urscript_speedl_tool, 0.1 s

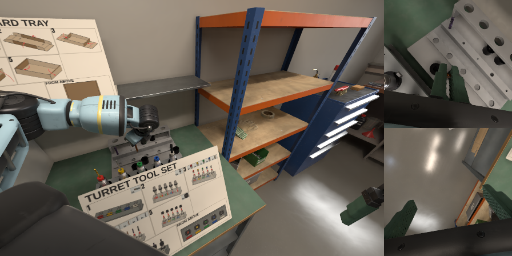R 360 301 85, -1 100 0, -87 -1 50, 110. L -263 417 464, -53 80 27, 44 -1 90, 7. Base. Camera 603, 0 58 81, 100 0 0

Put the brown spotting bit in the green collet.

speedl(in_tool([0.000, 0.000, 0.000, 0.00, 0.00, 0.00]), a=5) # right
rq_move(0) # right
speedl(in_tool([-0.086, -0.087, -0.198, 0.24, 0.00, -0.30]), a=5) # left
rq_move(254) # left
set_base([0.000, 0.000, 0.00])
